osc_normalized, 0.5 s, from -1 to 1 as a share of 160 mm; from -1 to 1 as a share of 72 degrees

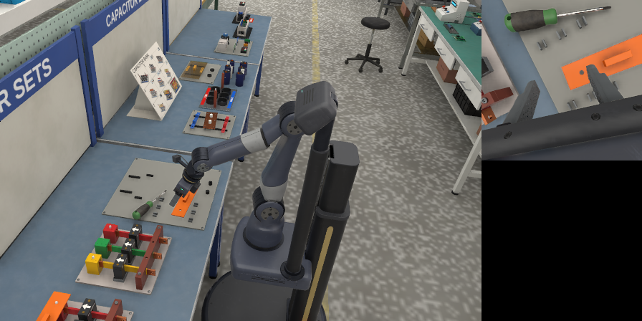R 399 25 904, 42 -9 -90, -20 -98 0, 68. Base. Camera 87 1188 1945, 6 -81 -58, -99 -13 8

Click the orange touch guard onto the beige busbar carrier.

[-0.059, -0.565, -0.201, -0.011, -0.097, 0.089, -0.24, 0.000, 0.000, 0.000]
